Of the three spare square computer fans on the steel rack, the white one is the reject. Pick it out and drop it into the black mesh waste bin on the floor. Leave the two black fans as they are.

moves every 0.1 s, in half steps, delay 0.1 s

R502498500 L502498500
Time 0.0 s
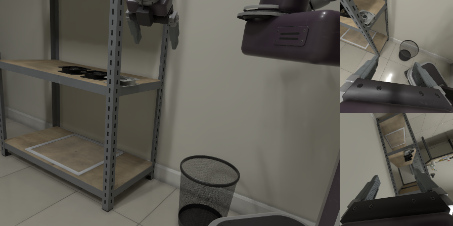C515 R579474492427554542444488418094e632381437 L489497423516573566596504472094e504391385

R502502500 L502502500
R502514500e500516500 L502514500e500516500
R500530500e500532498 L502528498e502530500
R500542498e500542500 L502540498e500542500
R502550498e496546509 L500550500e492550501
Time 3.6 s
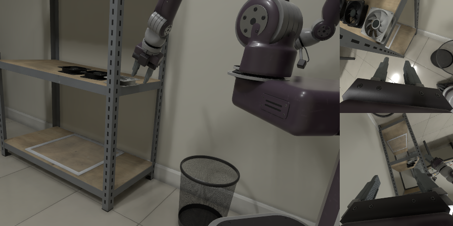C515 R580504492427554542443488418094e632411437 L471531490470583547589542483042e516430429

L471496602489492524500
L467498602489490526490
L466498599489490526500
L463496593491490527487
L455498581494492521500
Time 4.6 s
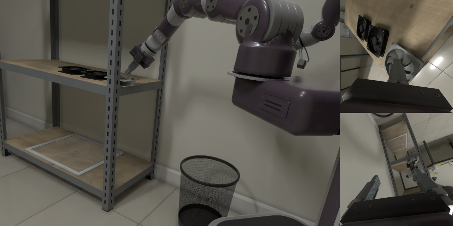C515 R580504492427554542444488418094e632411437 L451532530437573527573567487000e515464457

hold
hold
hold
hold
L503496496
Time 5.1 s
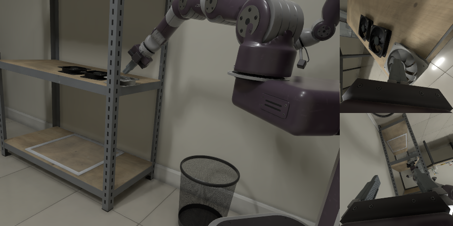C515 R580504492427554542444488418094e632411437 L450532530436572527572568488000e515465457

hold
hold
L500496500
hold
L498498498
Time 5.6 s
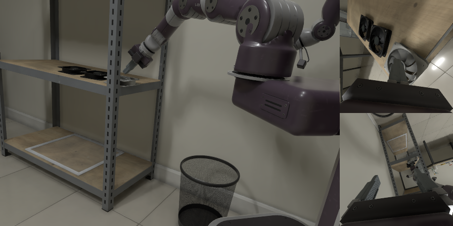C515 R580504492427554542444488418094e632411437 L450532530436572527572568488000e515464457

L488504498498498500500
L480510498
L484516499
L490516498
L496518497500500502500
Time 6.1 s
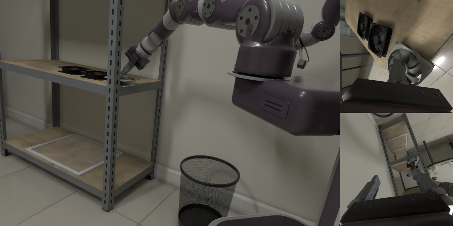C515 R579504492427554542444488418094e632411437 L446535530436573525573568487000e513469457

L500516498
L502510498
hold
hold
L517504507502504498500
L531506518506510499500
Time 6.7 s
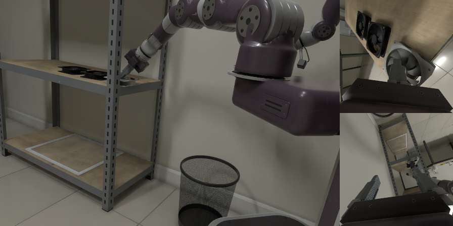C515 R580504492427554542444488418094e632411437 L446537530436572525572569487000e513472457

L542506526510514500500
L544504528511514498500
L538504525509512498500
L527504517507510497500
L517506507
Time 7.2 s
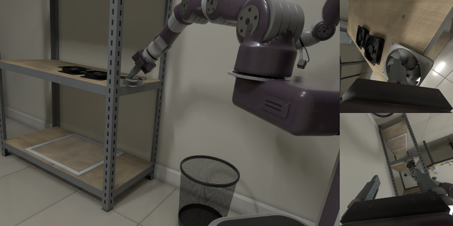C515 R580504492427554542444488418094e632411437 L455537537439570538570570485000e517468458

hold
hold
L502506498
L502502498
L500480498502500502500
